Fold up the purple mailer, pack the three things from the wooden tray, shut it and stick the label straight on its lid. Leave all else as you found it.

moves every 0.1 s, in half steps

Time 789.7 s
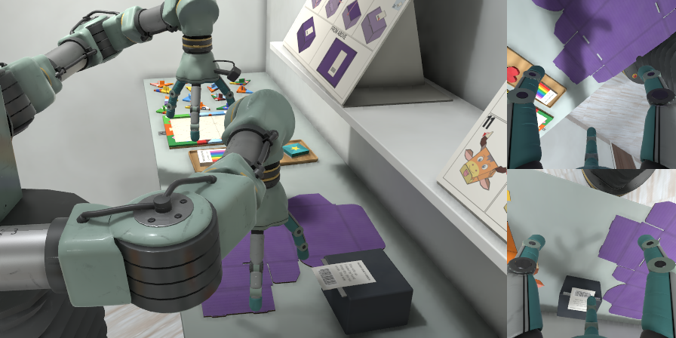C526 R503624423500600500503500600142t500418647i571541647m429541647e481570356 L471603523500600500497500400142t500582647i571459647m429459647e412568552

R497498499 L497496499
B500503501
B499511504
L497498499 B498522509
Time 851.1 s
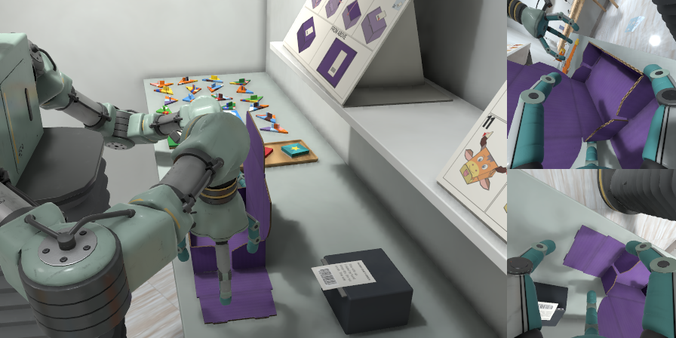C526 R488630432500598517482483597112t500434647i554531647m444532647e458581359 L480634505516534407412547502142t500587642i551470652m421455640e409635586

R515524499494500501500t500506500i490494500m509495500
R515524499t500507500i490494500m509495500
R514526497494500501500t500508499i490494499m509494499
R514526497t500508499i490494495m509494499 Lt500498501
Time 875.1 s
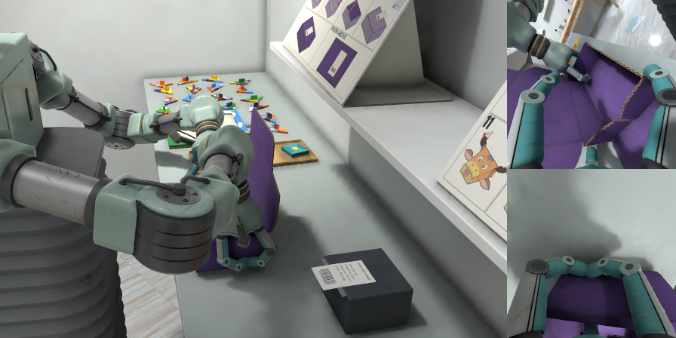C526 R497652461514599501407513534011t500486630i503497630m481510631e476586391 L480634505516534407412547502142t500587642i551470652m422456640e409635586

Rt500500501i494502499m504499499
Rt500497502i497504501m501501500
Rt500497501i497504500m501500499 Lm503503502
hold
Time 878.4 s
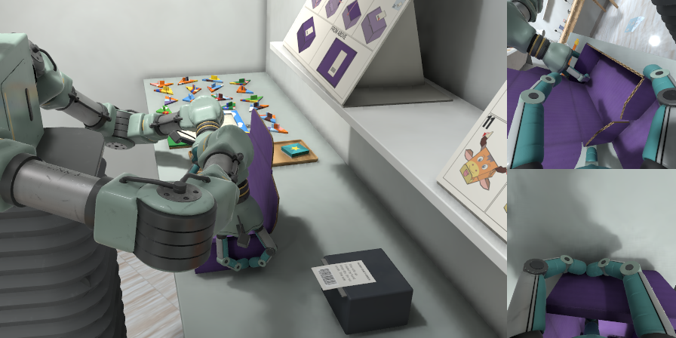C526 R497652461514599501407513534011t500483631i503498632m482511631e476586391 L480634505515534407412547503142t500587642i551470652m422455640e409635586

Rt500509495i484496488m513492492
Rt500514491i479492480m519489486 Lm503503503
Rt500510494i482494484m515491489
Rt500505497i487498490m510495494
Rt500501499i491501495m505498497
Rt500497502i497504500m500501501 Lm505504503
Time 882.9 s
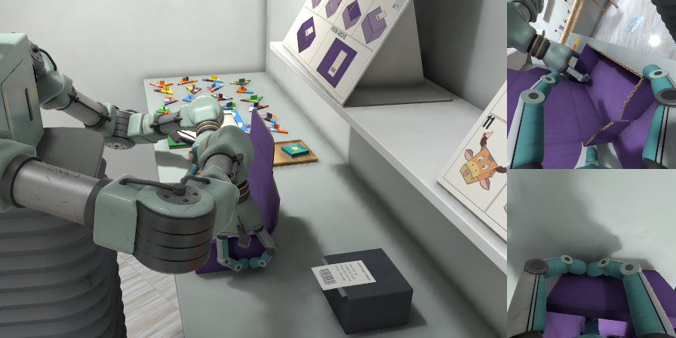C526 R497652461514599501407513534011t500483631i503499633m483510632e476586391 L480634505515534407412547503142t500586643i551470652m421455640e409635586

Rt500507496i487498490m509494494 Lt500497501m505504503
Rt500513492i480494482m516490488
Rt500513491i479493479m518489486
Rt500508495i483496486m513493491
Rt500503497i488499491m508496495
Rt500499500i493502497m503499499
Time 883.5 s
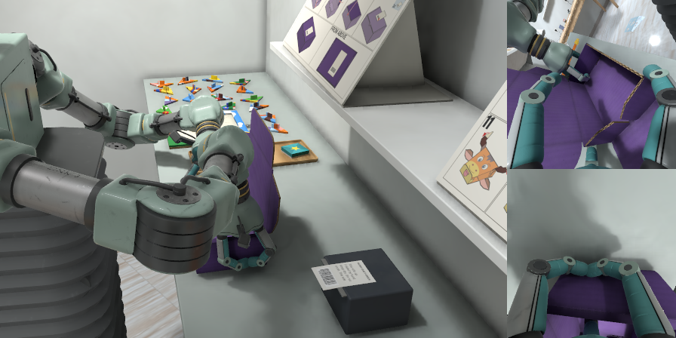C526 R497652461514599501407513534008t500486630i502497631m484508631e476586391 L480634505516534407412547502142t500587643i551470652m421455640e409635586

Rt500496501i497505499m500501500
Rm500501500
Lm505504503
Rt500506497i488499492m508495495
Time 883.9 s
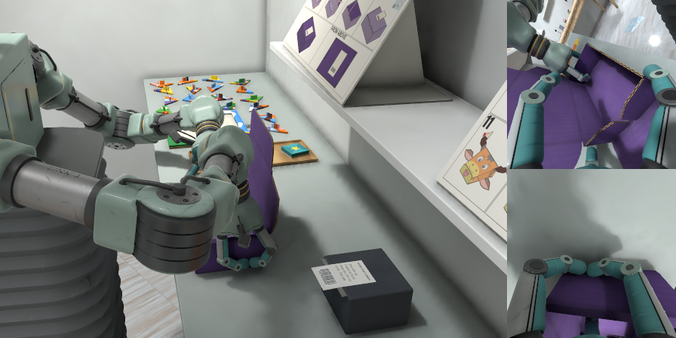C526 R497652461514599502407513534011t500483631i503499632m483511631e476586391 L480634505516534407412547502142t500587642i551470652m421455640e409635586

Rt500512493i481494484m515490489
Rt500514491i479492479m518489486
Rt500510494i481494483m515491489
Rt500506496i486497488m511494493
Rt500501499i490501494m505498497 Lm504504503
Rt500497501i496504499m500501500
Rt500496501i496505499
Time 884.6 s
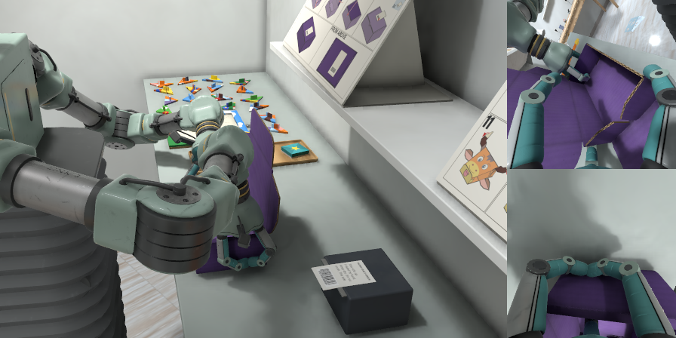C526 R497652461514599501407513534008t500485630i502498632m484509631e476586391 L480634505516534407412547502142t500587642i551470652m421455640e409635586

hold
Rt500501499i493501495m504497498
Rt500509495i485496488m511493493
Rt500514491i479492479m518489486 Lm505504503
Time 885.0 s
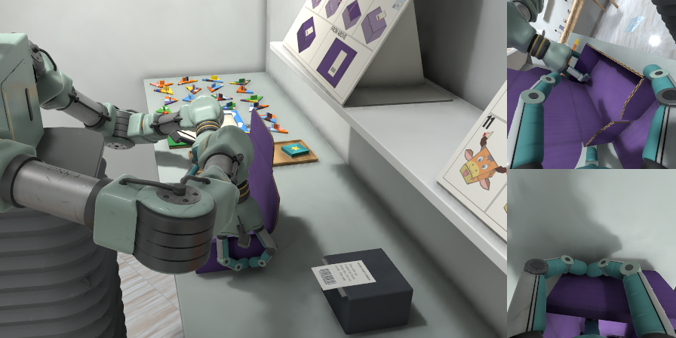C526 R497652461514599501407513534008t500485630i502498631m484509631e476586391 L480634505516534407412547502142t500587642i551470652m421455640e409635586

Rt500512492
Rt500508495i483496486m513493491
Rt500503498i488500492m508496496
Rt500499500i493503497m503499499
Rt500496501i497505499m499501500
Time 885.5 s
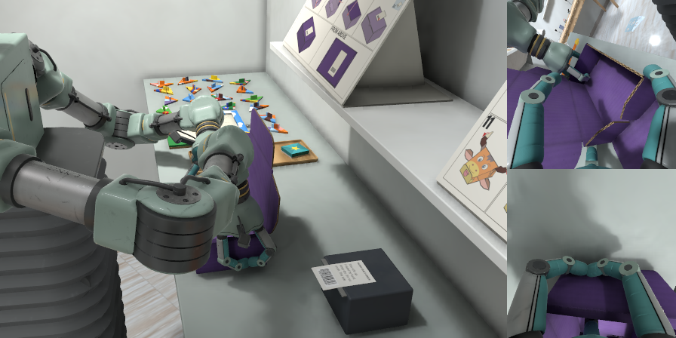C526 R497652461514599501407513534008t500485630i502498632m484509631e476586391 L480634505516534407412547502142t500587642i551470652m421455640e409635586

Rm499501500
hold
Rt500506497i488498491m509494495
Rt500513493i481494483m516490489
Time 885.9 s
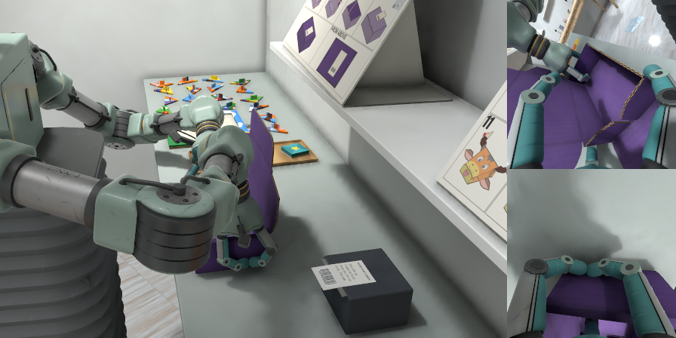C526 R497652461514599502407513534008t500485630i502498631m484509631e476586391 L480634505516534407412547502142t500587642i551470652m421455640e409635586

Rt500514491i479492479m518489486
Rt500509495i482495485m514492490
Rt500504497i487498490m509495494
Rt500500499i492502496m504499498 Li501500500m505503503
Rt500496501i496504499m499501500 Lt500506495i515491496m494497497
Lt500516488i537479483m486492491
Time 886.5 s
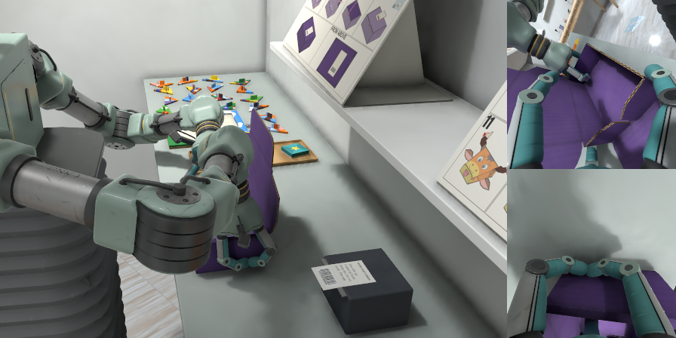C526 R497652461514599501407513534009t500484630i502499632m483510631e476586391 L480634505516534407412547502142t500590640i559466651m418454639e409635586

Lt500518488i538478480m484491489
Rt500505498i491498493m508495496 Lt500514490i528484482m488492491
Rt500511494i484494486m515491490 Lt500508494i514492488m495496495
Rt500514491i481491480m519489486
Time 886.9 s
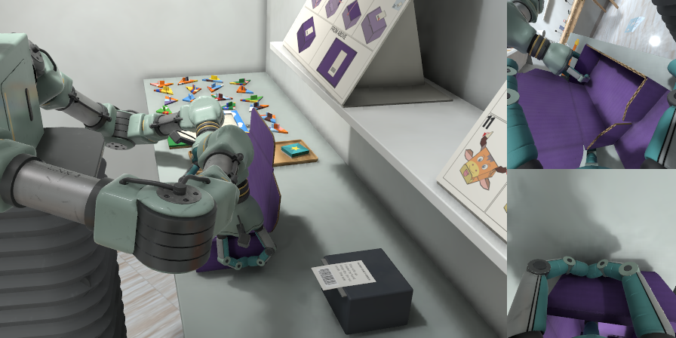C526 R497652461514599501407513534007t500487630i501498631m483509631e476586391 L480634505515534407412547502142t500608628i593446631m404445629e409635586

Rt500510494i482494483m517491488
Rt500505497i487497489m513494493 Li502499498
Rt500501499i492500494m508497496
Rt500497501i497503499m502500500 L497496504
Rt500496501i498504499m501500500 L498492510
Rt500497501 L496488522500498500500
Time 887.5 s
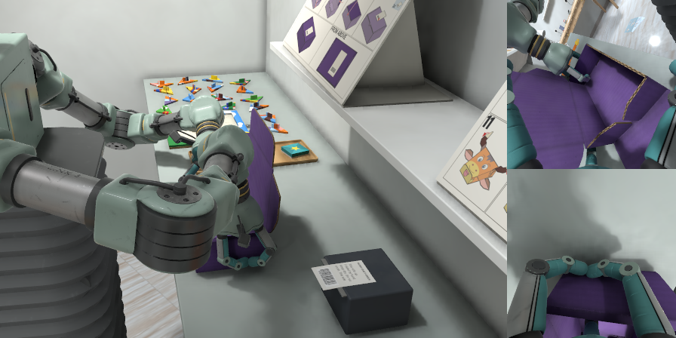C526 R497652461514599501407513534009t500484631i501499632m482510632e476586391 L480634506515534407412547503142t500608627i595445629m405445629e409635586

Rt500500499i495501497m504498498 L496484536
Rt500508496i487496490m512493493 L491480549
Rt500514491i481492481m518489486 L490476559500498500500
Ri481492481m519489486 L489476562
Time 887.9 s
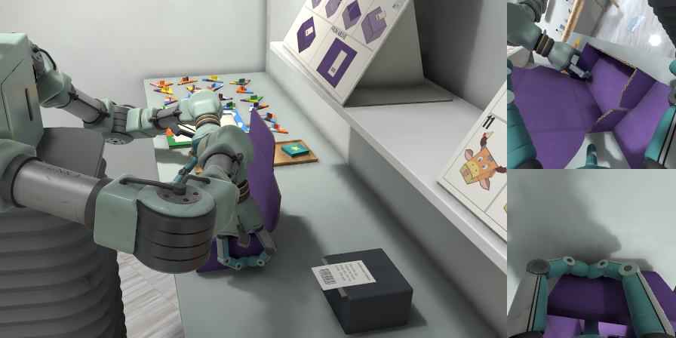C526 R497652461514599501407513534007t500487629i501498631m483509631e476586391 L480632512516534407412547502142t500608627i595445629m405445629e407632590

Rt500507495i484495486m515492490 L489476562
Rt500503498i489498492m510495495 L488478556
Rt500499500i494502497m505498498 L490482546
Rt500496502i498504500m501500500 L491486531
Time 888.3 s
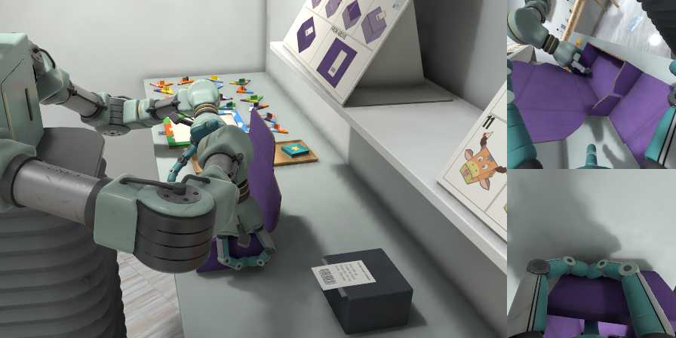C526 R497652461514599501407513534008t500486630i501498631m483509631e476586391 L478629521517534407412547501142t500608627i595445629m405445629e403629595

hold
hold
Rt500505497i491498493m508495495 L498496501
Rt500511493i484494485m515491489
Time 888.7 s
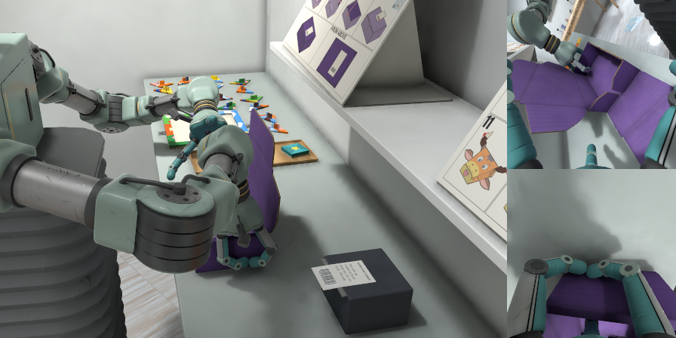C526 R497652461514599501407513534009t500484631i501499632m482511632e476586391 L478628524517534407412547501142t500608627i595445629m405445629e402628596

Rt500514491i481492480m519489485
Rt500508495i485495486m516492490
Rt500503497i489498491m511495494
Rt500499500i494501497m505498498
Rt500496502i498504500m501500500 L498496496
hold
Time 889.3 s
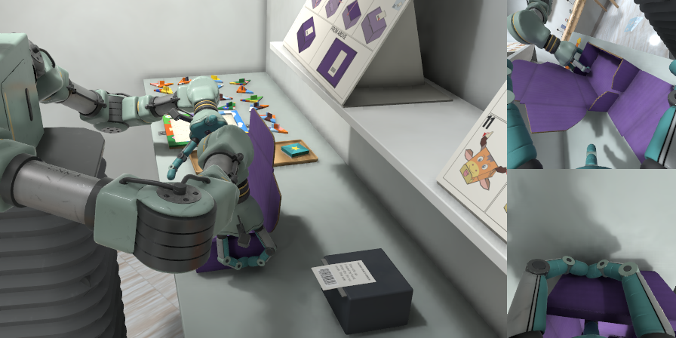C526 R497652461514599501407513534009t500485630i500499632m482510632e476586391 L478628524517534407412547501142t500608627i595445629m405445629e403628596

Rt500498501
Rt500505497i491498493m508495495
Rt500511493i485493485m516490489
Rt500514491i481491480m520488485
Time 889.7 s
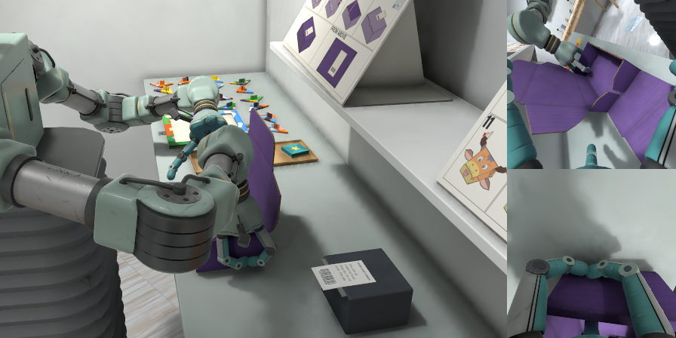C526 R497652461514599501407513534008t500487629i500498631m482510631e476586391 L478628523517534407412547501142t500608627i595445629m405445629e403628596

Rt500508495i485495486m516492490
Rt500504497i489498491m511495494
Rt500499500i494502497m505498498
Rt500496502i498504500m501500500
Lt500497504i498501502m502501502
Rt500498501 Lt500470521i485508513m514509513
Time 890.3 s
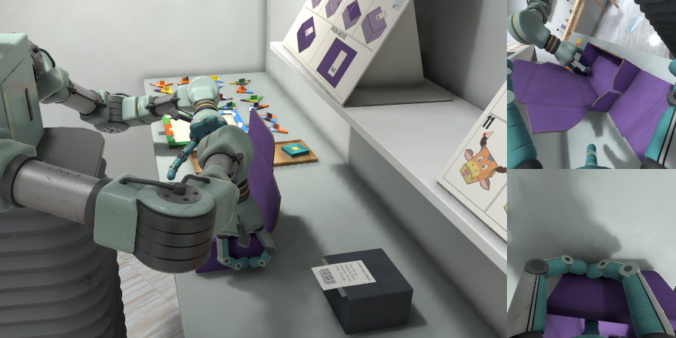C526 R497652461514599501407513534010t500483631i501499632m482511632e476586391 L478628523517534407412547501142t500606630i594445630m406446630e403628596

Rm502499499 Lt500437529i452525527m547527527
Rt500501500i497501499 Lt500409519i435533525m563537525
Lt500398491i433535514m565538514
Rt500502500i497500498 Lt500421477
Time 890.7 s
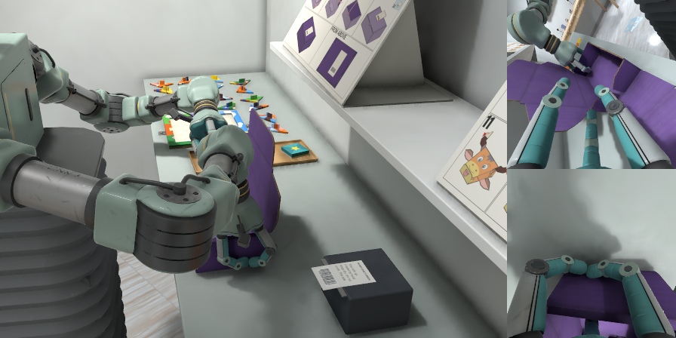C526 R497652461514599501407513534009t500484631i501499632m482511632e476586391 L478628523517534407412547501032t500499650i529479658m469483658e403628596

Li476513498m523514498
Lt500484489
Rt500501500 Lt500492493
Rt500504498i494497495m505496497
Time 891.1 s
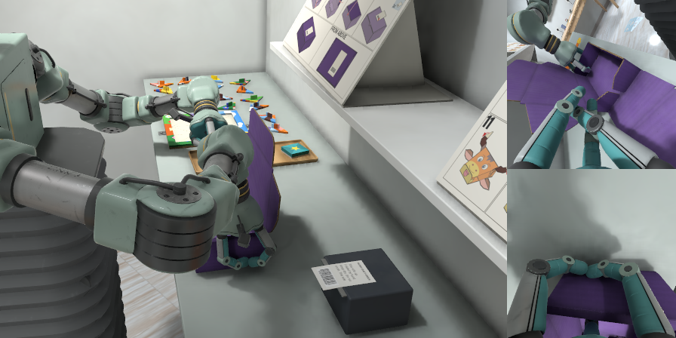C526 R497652461514599501407513534009t500485632i500499632m482511632e476586391 L478628523517534407412547501028t500469632i513488655m485492655e403628596

Rt500510494i487493488m513492491
Rt500514490i481490480m520488485
Rt500510494i485493486m515492490
Rt500504497i489497491m510495494
Rt500500499i495500497m505498498
Rt500497501i498503499m502500500
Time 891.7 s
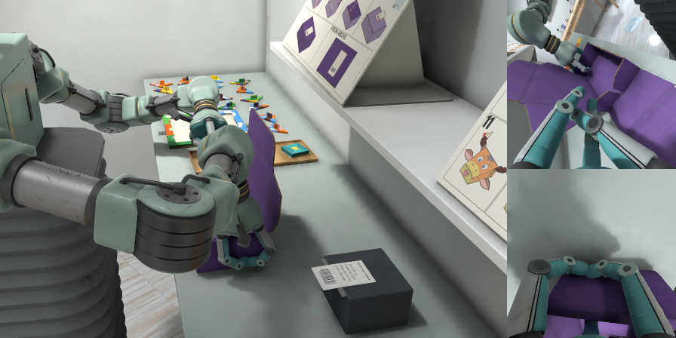C526 R497652461514599501407513534008t500486631i500498632m482510632e476586391 L478628523517534407412547501029t500467630i513488655m485492655e403628596

hold
hold
Rt500502499i494500496m505497497
Rt500508494i487495488m513492491
Rt500513490i481492480m519488485
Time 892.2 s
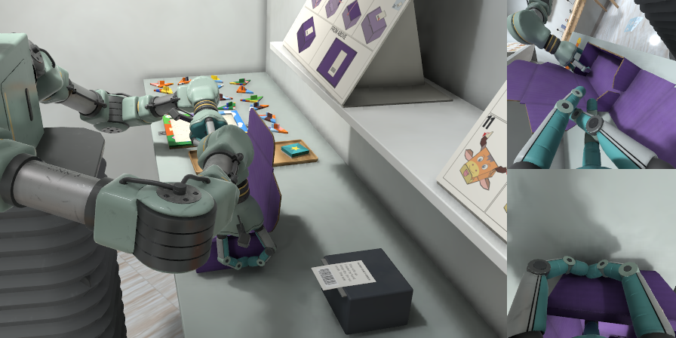C526 R497652461514599501407513534007t500487630i500498631m482510631e476586391 L478628523517534407412547501029t500467630i513488655m485492655e403628596

Rt500510493i484494484m516491488
Rt500505497i488497490m512494493
Rt500500499i493501496m506497497
Rt500496502i498504500m501500500
hold
Rt500498501
Rt500505497i492498493m508495495
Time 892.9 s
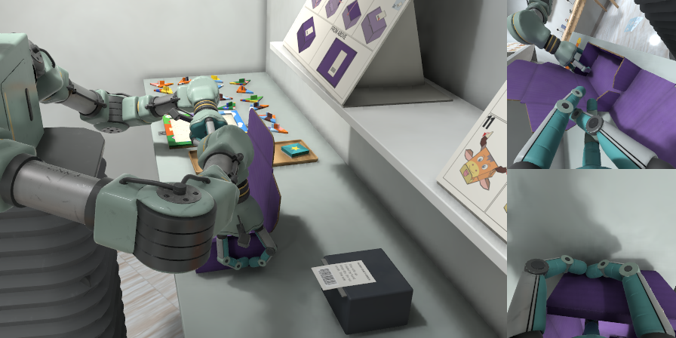C526 R497652461514599501407513534010t500483631i501499632m482511632e476586391 L478628523517534407412547501029t500467630i513488655m485492655e403628596

Rt500511493i485494485m516490489 L497496499501500497500
R497500499t500514491i481492480m520488485 L495496498506506486500
R497502499t500509494i483494484m517491488 L488494499514512470500
Rt500504497i488498490m512494493 L481492498525524447500
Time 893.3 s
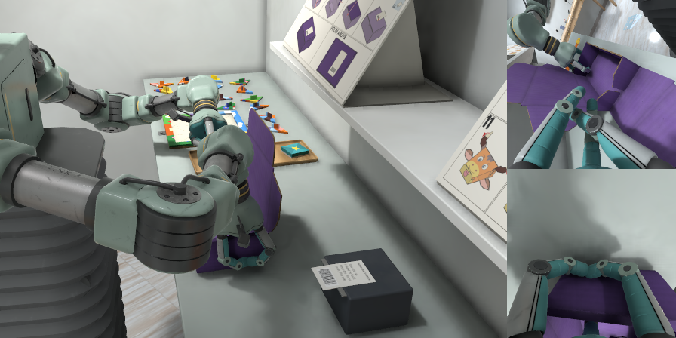C526 R497652461514599501407513534007t500487630i500498631m483509631e476586391 L477628523517535408414551504029t500467630i513488655m485492655e403627596

Rt500500499i493501495m507497497 L474492498533534429500
Rt500496502i498504500m501500500 L469490491540542412500
Rt500496502 L469490484542548402500
Rt500497501 L474486471544554397500
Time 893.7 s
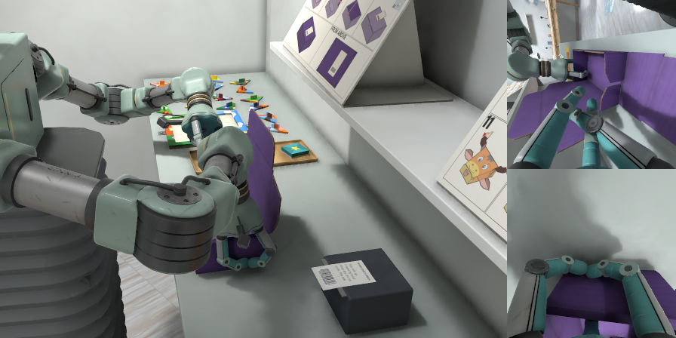C526 R497652461514599501407513534010t500484631i501499631m482511632e476587392 L473627523516546412445578531029t500467630i513488655m485492655e402623600

Rt500503499i494500496m506496497 L479486459544560397500
R499498498t500510494i487495488m513492491 L485484445543564399500
Rt500515490i481492480m519488485 L490486436544568401500
Rt500510493i483494484m517491488 L493484429544568401500
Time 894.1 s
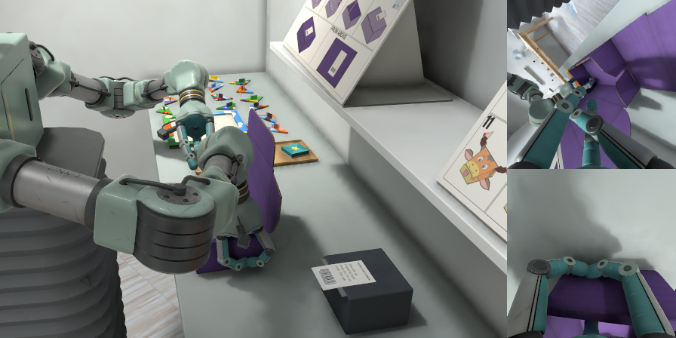C526 R497652461514599501407513534007t500487630i500498631m482509631e476587392 L471626516516557419505581558029t500467630i513488655m485492655e407618600

Rt500505497i488497490m512494493 L492484428544570401500
Rt500500499i493501496m507497497 L494484427542570402500
Rt500496502i498504500m501500500 L495484424541572405500
L498482420541574405500
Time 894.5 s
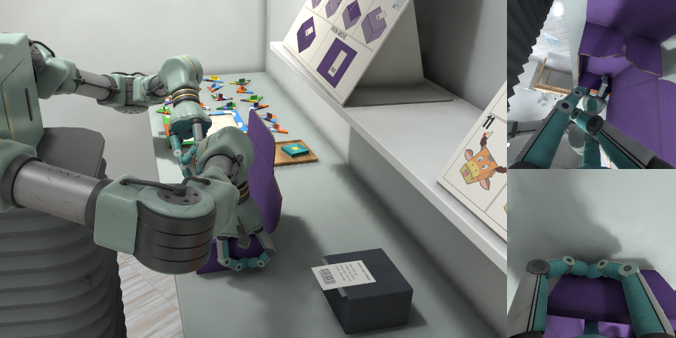C526 R497652461514599501407513534008t500485630i501498631m483510632e476587392 L470624505520565427564548560029t500467630i513488655m485492655e418614597

L498480418542576407500
Rt500503499i494500496m506497497 L499480415543578408500
Rt500509494i487495488m513492491 L501480414542580411500
Rt500514490i481492480m520488485 L503482413543580413500
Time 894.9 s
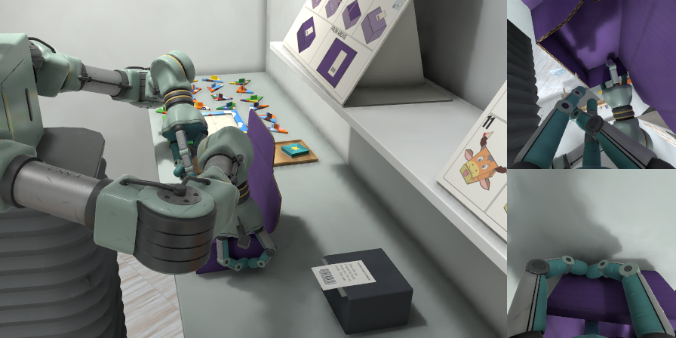C526 R497652461514599501407513534008t500486630i500498631m482510631e476587392 L471621493525570433595497532029t500467630i513488655m485492655e431608591

Rt500510493i483494484m517490488 L504486411541576418500
Rt500505497i488497490m512494493 L507494404536564430500
Rt500500499i493501495m507497496 L512506400528550445500
Rt500496502i498504500m501500500 L516518395518532464500
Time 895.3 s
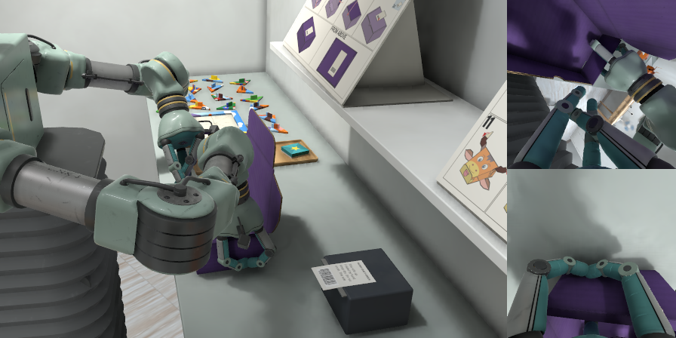C526 R497652461514599501407513534008t500486630i500498631m483509631e476587392 L472621478529573438590457491029t500467630i513488655m485492655e444600580

L519528396510518479500
L518530408
Rt500503498i494500496m506497497 L516528422
Rt500510494i487495488m513492491 L511522443
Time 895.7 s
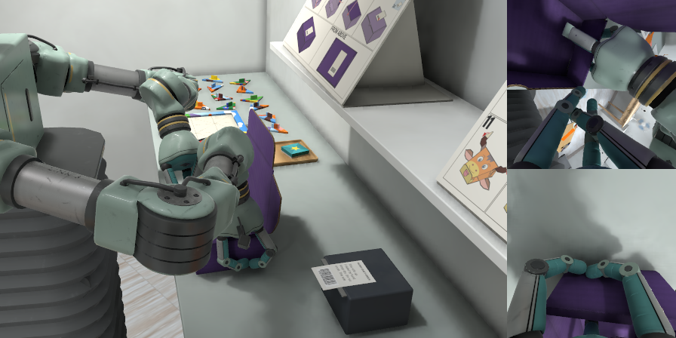C526 R497652461514599501407513534009t500484631i500499631m482511632e476587391 L476625464531573439585450482029t500467630i513488655m485492655e452602566

Rt500514490i481492480m520488485 L507514461
Rt500510494i483494484m517490488 L503508479
Rt500505497i488497490m512494493
Rt500500499i493501496m507497497
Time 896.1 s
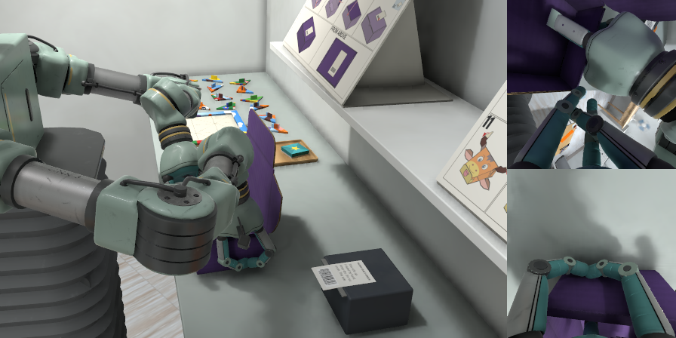C526 R497652461514599501407513534007t500487630i500498631m482509631e476587391 L477627459531573439585450483029t500467630i513488655m485492655e454604561

Rt500496502i498504500m501500500
hold
hold
Rt500503499i494500496m506497497
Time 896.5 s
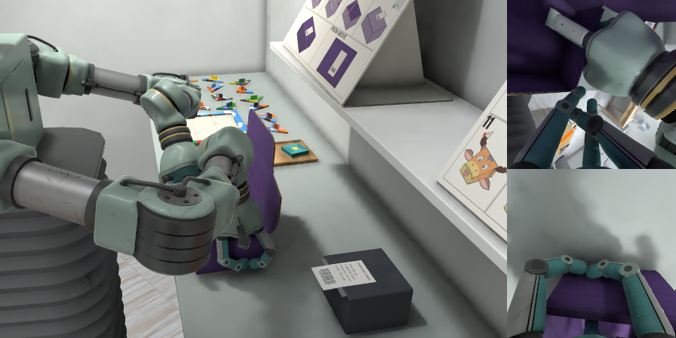C526 R497652461514599501407513534010t500483632i500499631m482511632e476587391 L477627458531573439585450483029t500467630i513488655m485492655e454604561

Rt500509494i487495488m514492491
Rt500514490i481492480m520488485
Rt500510493i483494484m517490488 L497498504
Rt500505497i488497490m512494493
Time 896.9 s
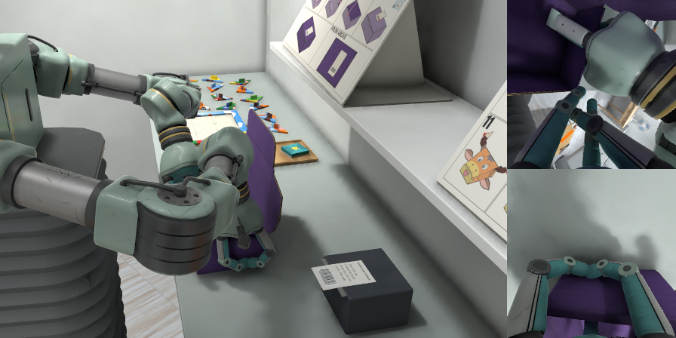C526 R497652461514599501407513534008t500487630i500497631m482509631e476587391 L477628459531573439585450483029t500467630i513488655m485492655e454604561

Rt500501499i493501495m507497496
Rt500496502i498504500m501500500
Ri498504500
hold
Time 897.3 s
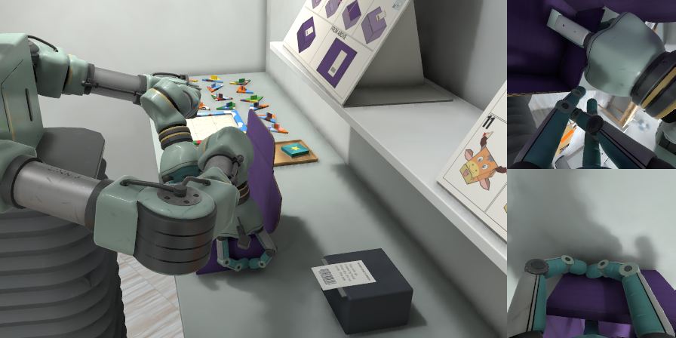C526 R497652461514599501407513534010t500483632i501499631m482511632e476587391 L477628459531573439585450483029t500467630i513488655m485492655e453604562

Rt500503498i494500496m506496497
Rt500510494i487495488m513492491
Rt500514490i481492480m520488485
Rt500512492 L497496499
Rt500508495i485495486m516492489
Rt500503497i489499491m511495493
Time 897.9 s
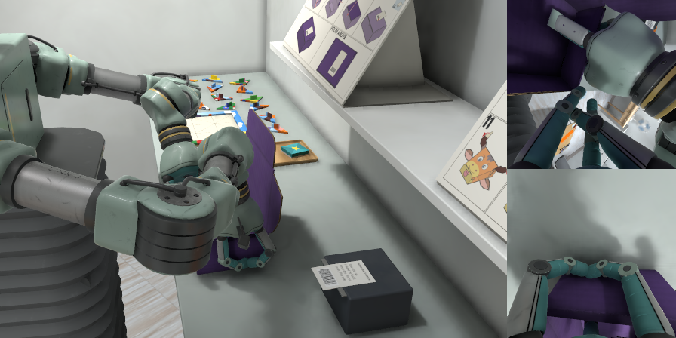C526 R497652461514599501407513534008t500487630i500498631m482509631e476587391 L477627459531573439585450483029t500467630i513488655m485492655e453604562

Rt500499499i494502496m506498497
Rt500496502i498505500m501500500
Rt500496502
hold
Rt500506496i490498492m510494494
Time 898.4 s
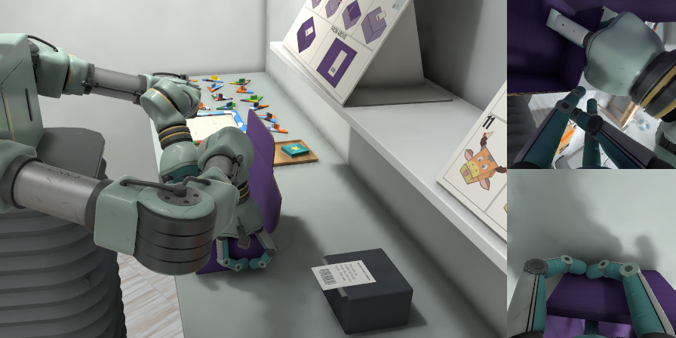C526 R497652461514599501407513534010t500483631i501500631m482511632e476587391 L477627459531573439585450483029t500467630i513488655m485492655e453604562

Rt500513492i484493484m517490488
Rt500514491i481492481m519488485
Rt500509494i484494484m517491488
Rt500504497i488498490m512494492
Rt500500499i493501496m507497497
Rt500496502i498504500m501500500
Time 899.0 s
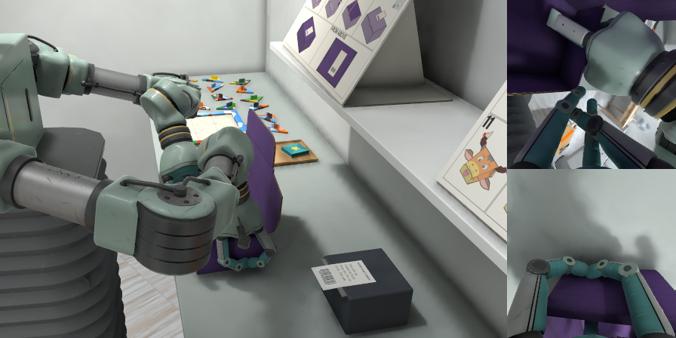C526 R497652461514599502407513534008t500486630i500498631m482510632e476587391 L477627459531573439585450483029t500467630i513488655m485492655e453604561

Rt500496502
hold
Rt500503498i493500495m507496496
Rt500510494i486495487m514491490
Rt500515491i481492481m520488485
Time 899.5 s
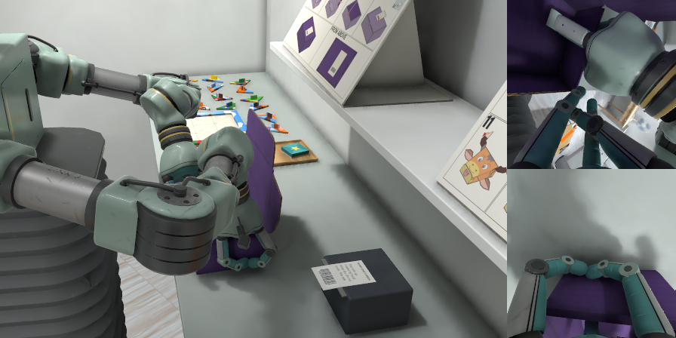C526 R497652461514599501407513534008t500486629i500498631m482510631e476587391 L477627459531573439585450483029t500467630i513488655m485492655e453604561

Rt500511493i482493482m519489486
Rt500506496i486496488m514493491
Rt500502498i491500493m509496495
Rt500497501i496503499m504499499
Rt500496502i499504500m502500500
hold
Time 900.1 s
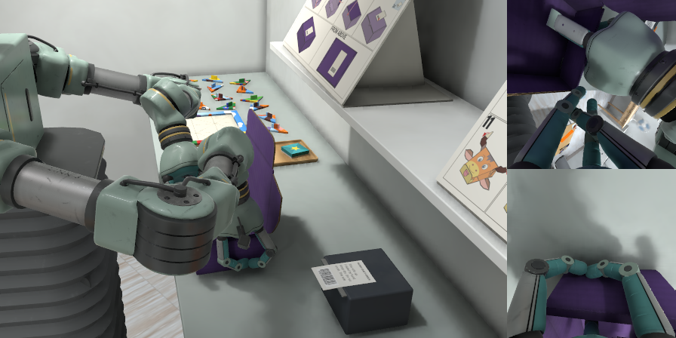C526 R497652461514599501407513534009t500484631i501499631m482511632e476587391 L477627459531573439585450483029t500467630i513488655m485492655e453604561

Ri497503499m502498499
Rt500506496i489497491m510493493
Rt500513491i483493483m517489487
Rt500513491i481492481m519489485
Rt500508495i484495486m517491489
Rt500504497i489499491m512494493
Rt500499500i494502496m507497497
